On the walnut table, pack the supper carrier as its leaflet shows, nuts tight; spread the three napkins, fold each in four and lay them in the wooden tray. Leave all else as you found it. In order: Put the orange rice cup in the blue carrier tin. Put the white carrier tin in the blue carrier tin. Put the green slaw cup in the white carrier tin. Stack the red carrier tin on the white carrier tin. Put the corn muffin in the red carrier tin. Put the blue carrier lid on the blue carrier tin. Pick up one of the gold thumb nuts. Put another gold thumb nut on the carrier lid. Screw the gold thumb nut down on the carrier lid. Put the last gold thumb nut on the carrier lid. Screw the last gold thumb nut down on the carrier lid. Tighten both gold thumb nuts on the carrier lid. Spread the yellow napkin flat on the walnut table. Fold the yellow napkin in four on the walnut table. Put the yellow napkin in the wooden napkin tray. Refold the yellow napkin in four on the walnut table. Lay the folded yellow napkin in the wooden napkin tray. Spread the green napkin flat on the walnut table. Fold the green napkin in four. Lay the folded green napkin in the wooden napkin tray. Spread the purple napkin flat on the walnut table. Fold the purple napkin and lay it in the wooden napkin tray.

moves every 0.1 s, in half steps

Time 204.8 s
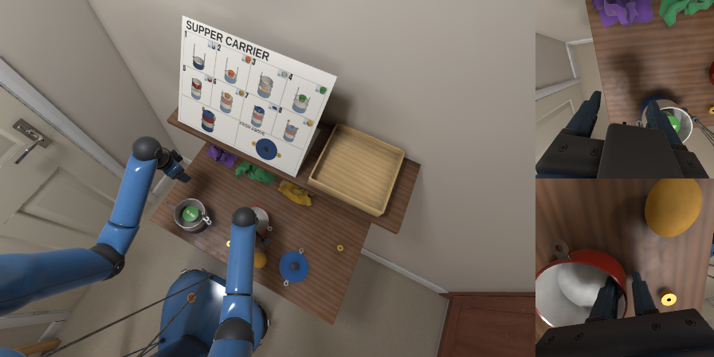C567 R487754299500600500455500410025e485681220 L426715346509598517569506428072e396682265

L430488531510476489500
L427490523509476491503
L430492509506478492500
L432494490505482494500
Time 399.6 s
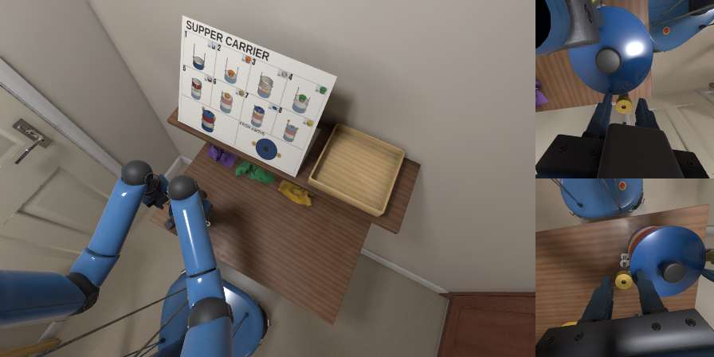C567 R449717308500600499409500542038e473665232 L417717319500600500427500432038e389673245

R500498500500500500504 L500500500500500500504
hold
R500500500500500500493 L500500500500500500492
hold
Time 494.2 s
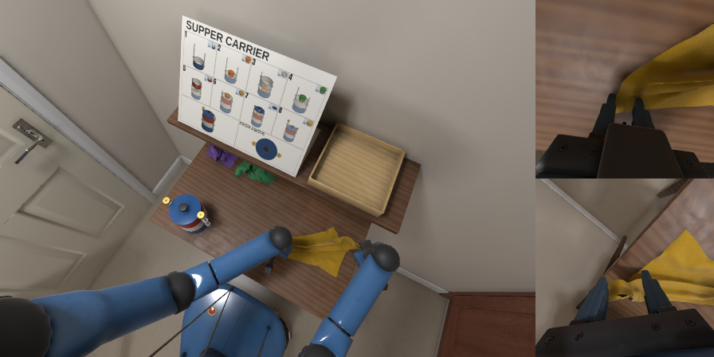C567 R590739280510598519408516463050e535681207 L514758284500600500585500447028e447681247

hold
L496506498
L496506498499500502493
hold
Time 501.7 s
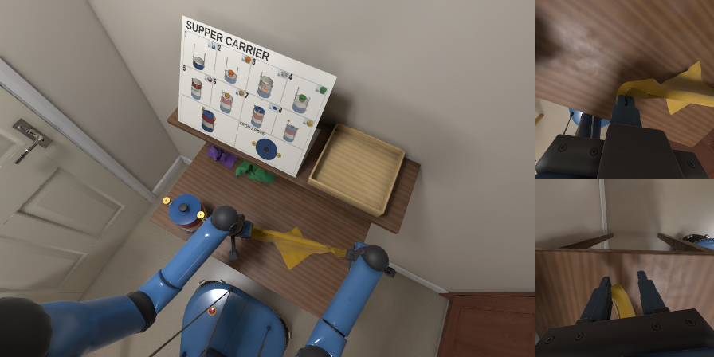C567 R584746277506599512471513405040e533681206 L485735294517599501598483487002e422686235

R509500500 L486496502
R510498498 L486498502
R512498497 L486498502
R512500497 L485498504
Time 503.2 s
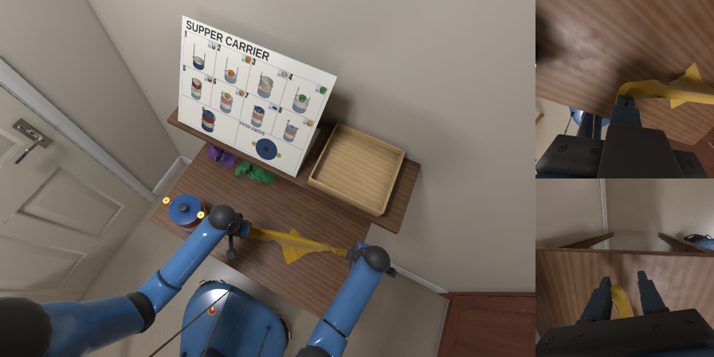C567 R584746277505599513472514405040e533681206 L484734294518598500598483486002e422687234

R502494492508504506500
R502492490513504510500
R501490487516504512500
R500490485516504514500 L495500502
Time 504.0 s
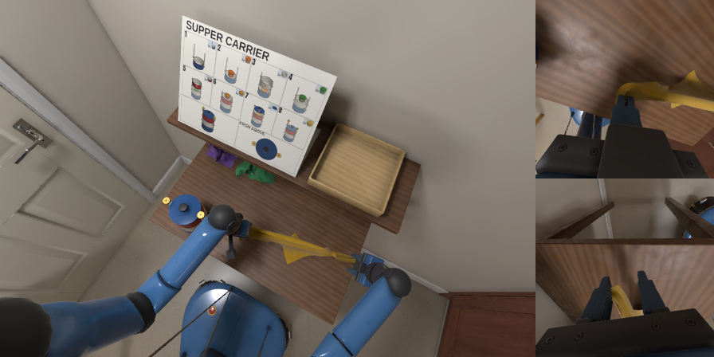C567 R582742272481593530463522410040e534683200 L484734294518598500598483486002e422687234

R499484484503502526500
R498482486503500526500
R498482486507502523500
R499484484509504519500
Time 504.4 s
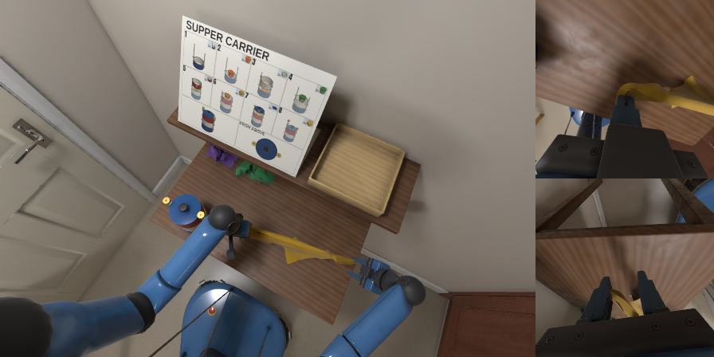C567 R580739268464587534459518411040e538682200 L484734294518598500598483486002e422687234

R499482484509504518500
R498482486510504516500
R498482486510504516500
R499482484510504516500
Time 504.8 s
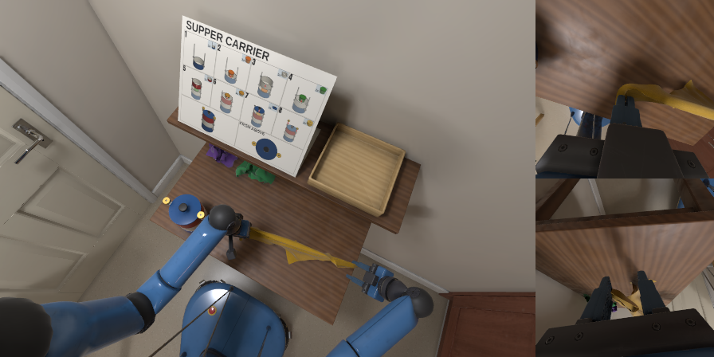C567 R579736266455580540456519412040e539682198 L484734294518598500597483486002e422687234

R499482484511504514500
R498482486511504514500
R498482486510504516500
R497480483510504516500
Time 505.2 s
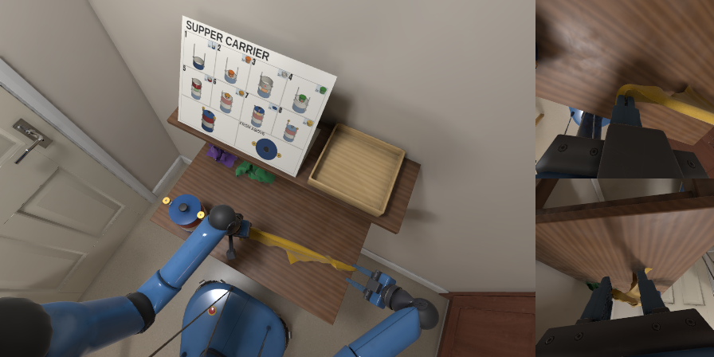C567 R577733263447571547452521415040e539682196 L484734294518598500597482486002e422687234

R496480485511504514500
R496480485511504514500
R498480486510504516500
R498480486510504516500
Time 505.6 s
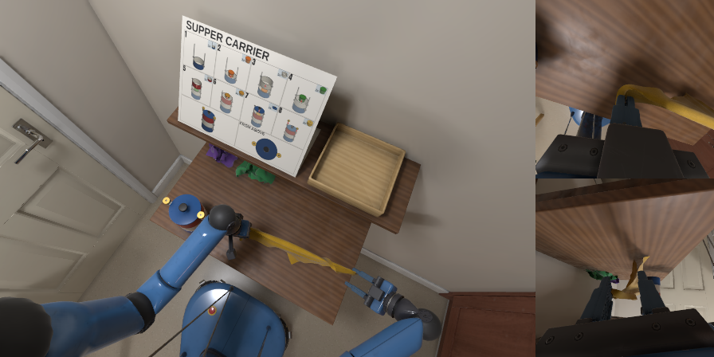C567 R575729260441561553448521417040e539683194 L484734294518598500597482486002e422687234

R500482487511504514500
R500484487509502513500
R502486490507502510500
R504490495
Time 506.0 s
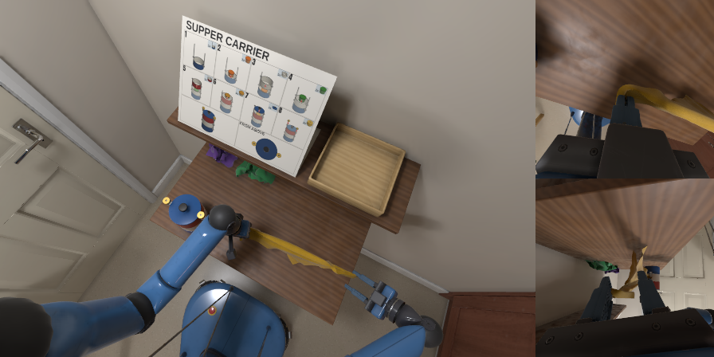C567 R573726258436552557445521419040e539683192 L484734294518598500597482486002e422687234

hold
R506494496502502501500
hold
hold
hold
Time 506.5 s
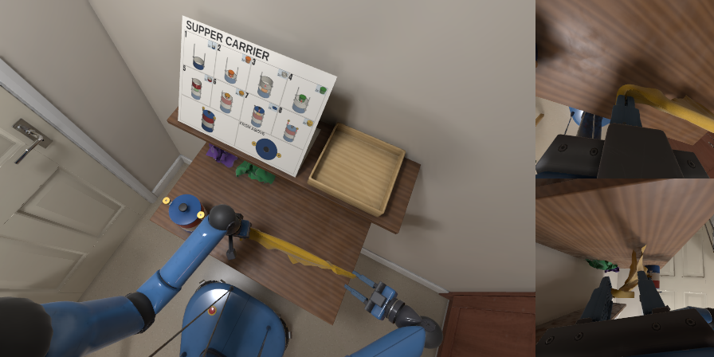C567 R573726258436551557445521419040e539683192 L484734294518598500597482486002e422687234

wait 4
R508496497500502500492
hold
hold
hold
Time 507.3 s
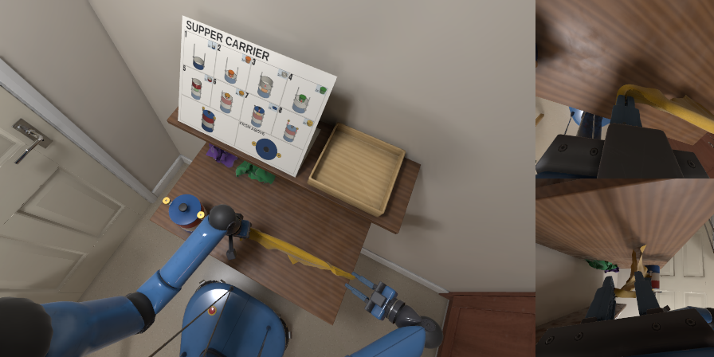C567 R573726258436551557445521419031e539683192 L484734294518598500597482486002e422687234

R507496499502502501492
hold
R508496497501502498492
hold
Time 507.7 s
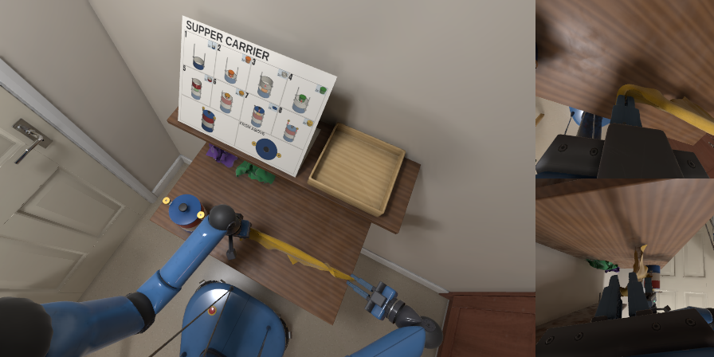C567 R573726258436551557445521419015e539683192 L484734294518598500597483486002e422687234

R506496496500502500494
hold
R505496498502500501496
hold
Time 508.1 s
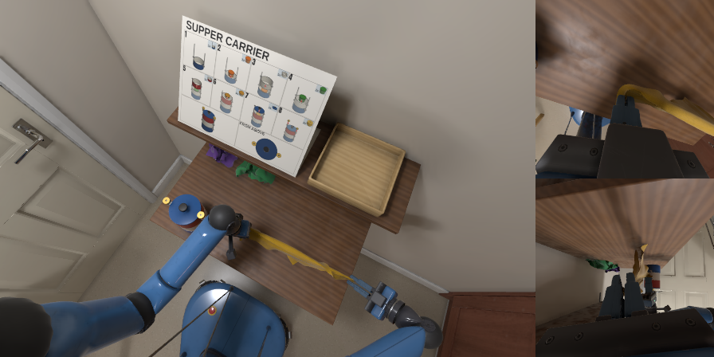C567 R573726258436551557445521419008e539683192 L484734294518598500597483486002e422687234

hold
hold
R506496496501502498497
R506496496501502498497
R506496496500500500497
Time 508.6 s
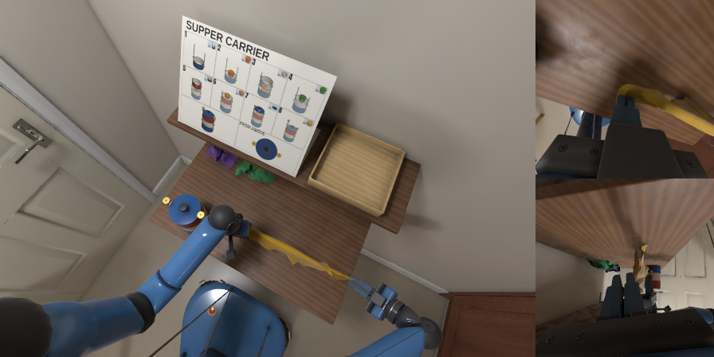C567 R573726258436551558444522420007e538683192 L484734294518598500597483486002e422687234

hold
R507498499500500500497
hold
R505496498500500500497
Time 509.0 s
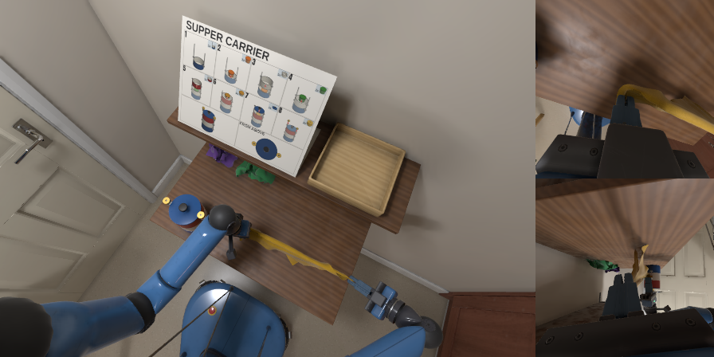C567 R573726258436551557445521419003e539683192 L484734294518598500597483486002e422687234

hold
hold
hold
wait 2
R500500500500500500500
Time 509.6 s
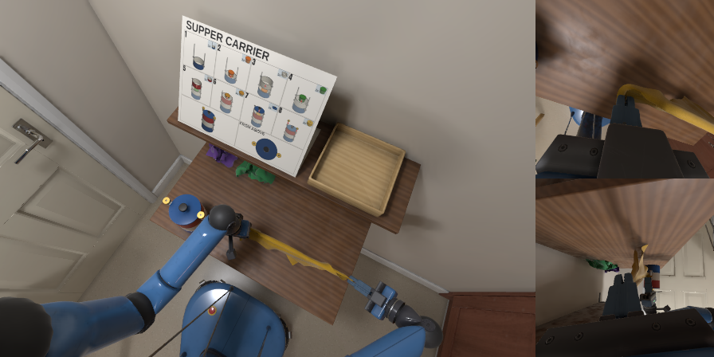C567 R573726258435551557445521419002e539683192 L484734294518598500597483486002e422687234

hold
hold
hold
R505496498500500500538
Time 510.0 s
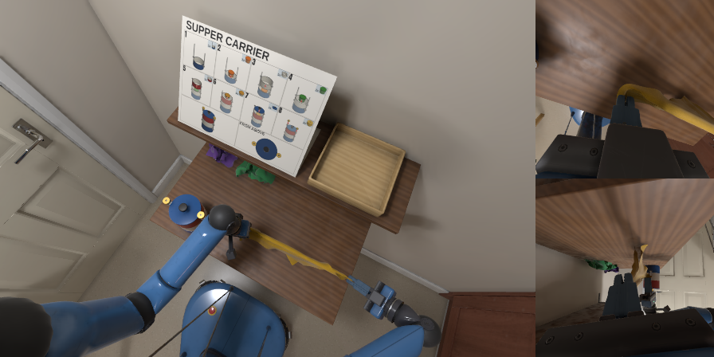C567 R572726258435551557445521419002e539683192 L484734294517598500598483486002e422687234

hold
hold
hold
hold
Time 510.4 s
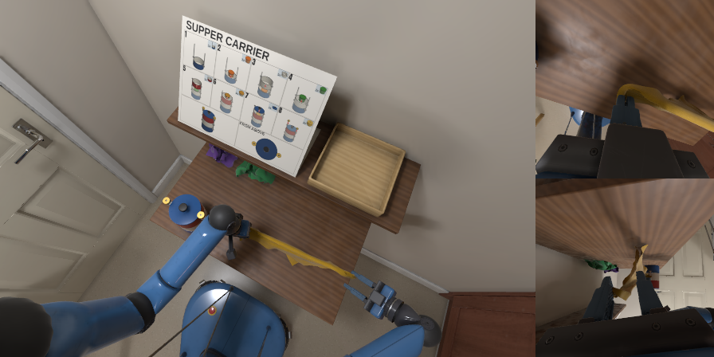C567 R572726258435551556446520419040e539683193 L484734294518598500598483486002e422687234

hold
hold
hold
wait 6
R511496496501504498500
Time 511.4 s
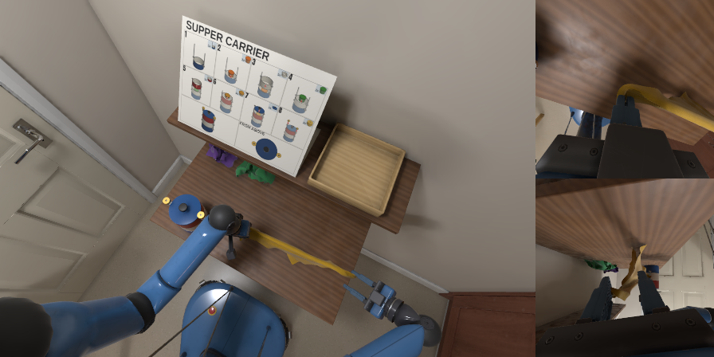C567 R572726258435551556446521419040e539683193 L484734294518598500598483486002e422687234

R513496495500504496500
R513498495497502492500
R511502494492502489500
R511506496489502486500
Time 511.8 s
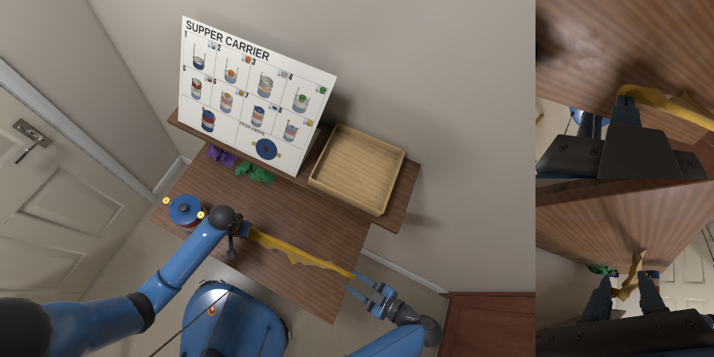C567 R574727257438556555446521418040e538683192 L484734294518598500597482486002e422687234

R512506497490500484500
R512506497490500484500
R512506497488502483500
R512506497488502483500
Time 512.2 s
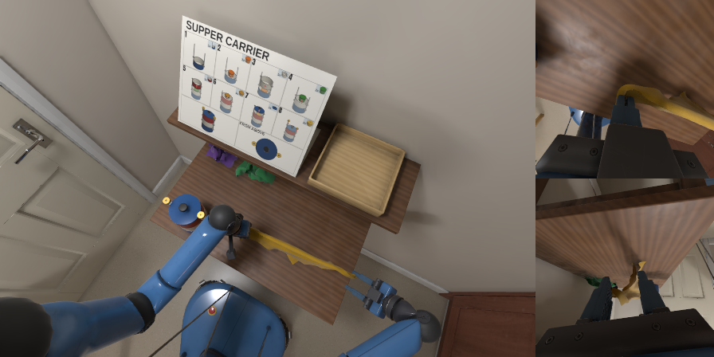C567 R575729257445568549449520416040e536683192 L484734294518598500597482486002e422687234

R512508497488500483500
R513508495488500483500
R513506495486500482500
R511506496486500482500
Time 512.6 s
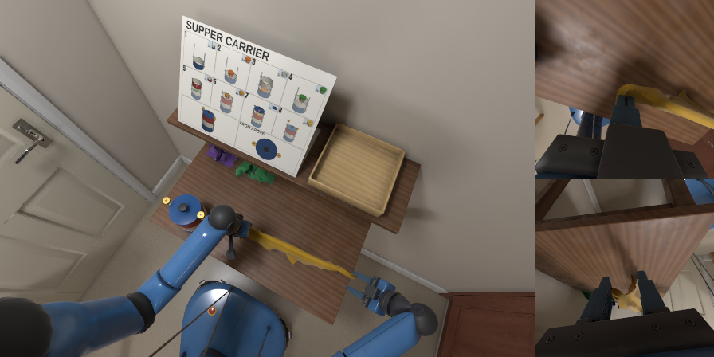C567 R576732257453578541453518414040e534684193 L484734294518598500597482486002e422687234

R511506496488502483500
R512506497489502482500
R514506498490502480500
R512508497490502478500
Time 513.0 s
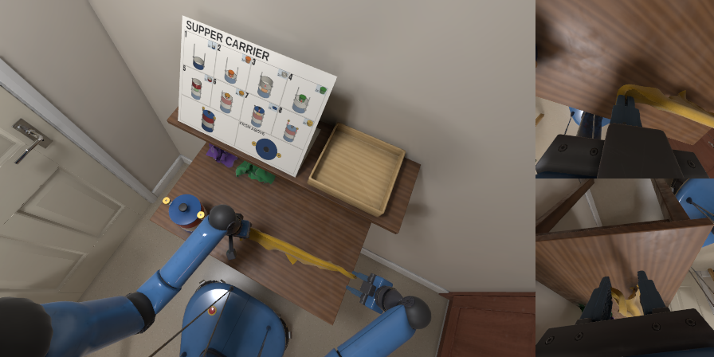C567 R577734257466588533456516412040e532684193 L484734294518598500597482486002e422687234

R512508497492504474500
R514506498494504471500
R514506498495504469500
R512506499494504471500
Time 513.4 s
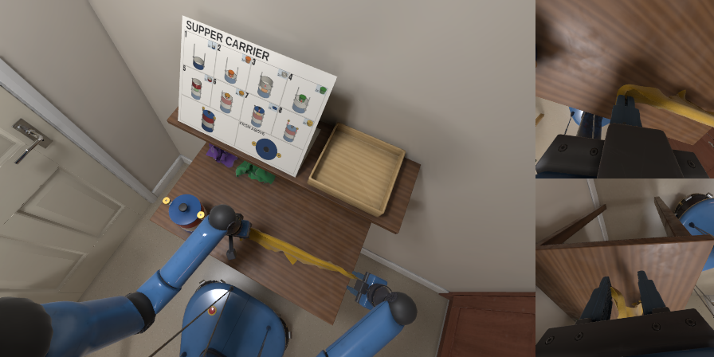C567 R578736257482594530458520411040e526686190 L484734294518598500597482486002e422687234

R512506497490504473500
R512506497485504475500
R512506497483502479500
R512504497484502482500
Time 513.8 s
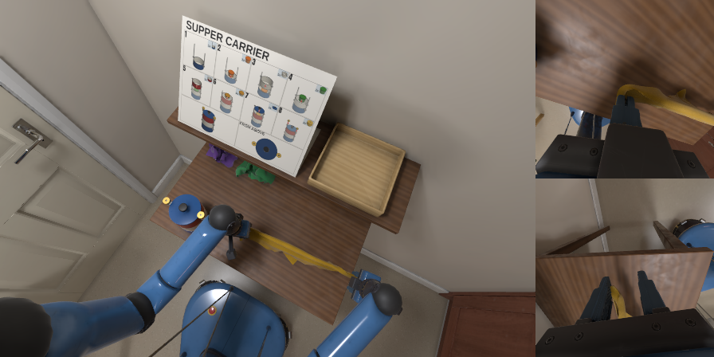C567 R580738257500598520462518409040e523686189 L484734294518598500597482486002e422687234

R511502496485502484500
R509500495488502488500
R509500495493504492500
hold
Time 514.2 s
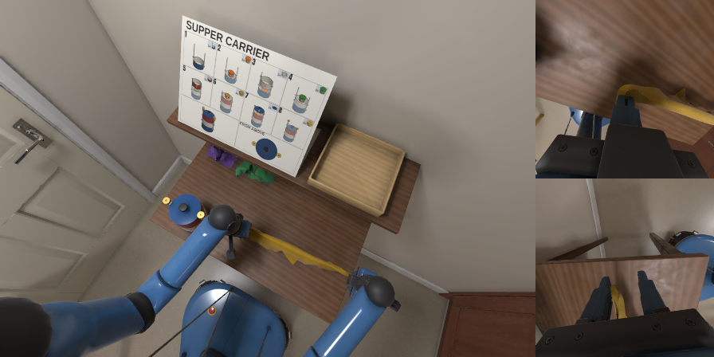C567 R580738256506599513462514408040e522686190 L484734294518598500597482486002e422687234

R506498496
R506498496499502497500
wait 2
R509498495
R513498495
R513498495
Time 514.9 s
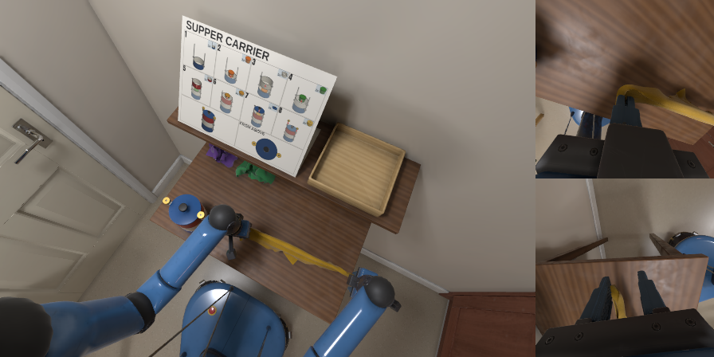C567 R581738256507599513462514408040e522686190 L484734294518598500597482486002e422687234

R513498495
R514498493
R514498493
hold
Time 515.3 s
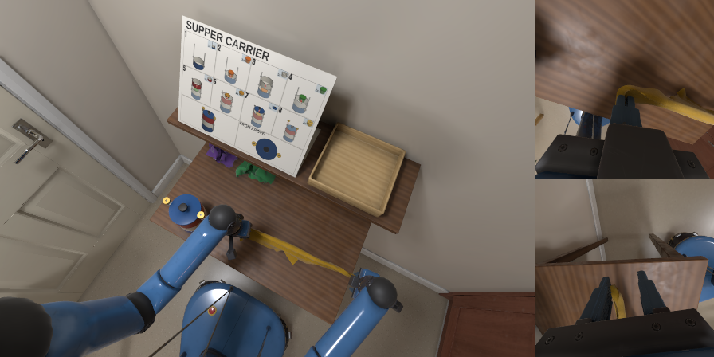C567 R582738256506599513462514408040e523686190 L484734294518598500597482486002e422687234

hold
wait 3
R513498495
R516498494
R516498494
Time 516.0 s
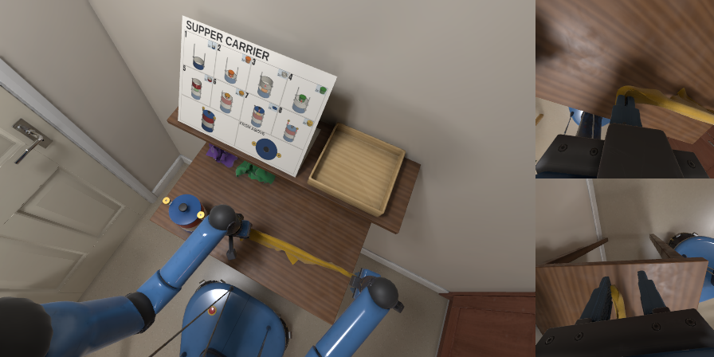C567 R582738255506599513463514408040e523686191 L484734294518598500597482486003e422687234

R516498494
R517498492
R517498492
R516498494
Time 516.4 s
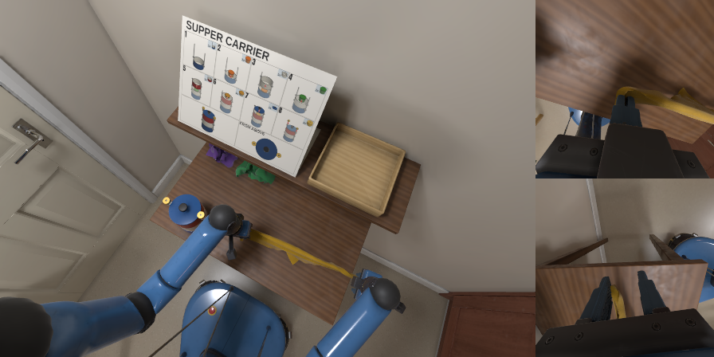C567 R583738255506599513463514408040e524686191 L485734294519598499597481485003e422687234

hold
hold
R516498494
R519498493
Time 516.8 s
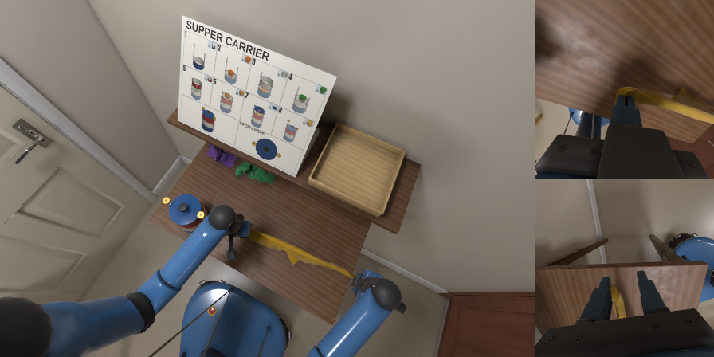C567 R584738255506599513463514408040e524686191 L485734294519598499597481485003e422687234

R519498493
R519496493
R520496494
R520496494
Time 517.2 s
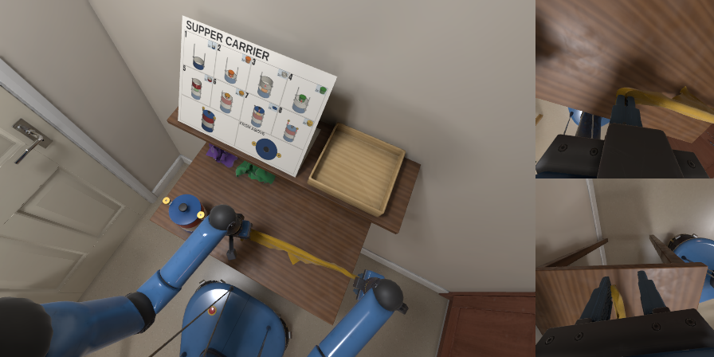C567 R585738254506599513463514408040e524686191 L485734294519598499597481485003e422687234

R519498493
hold
R516496494
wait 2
R519496493
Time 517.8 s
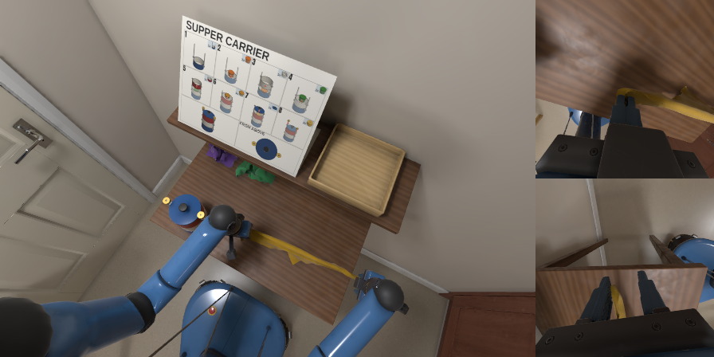C567 R585738254505599513463514408040e525686191 L485734294519598499597481485003e422687234

R521496492
R523498493
R523498493
R524496491
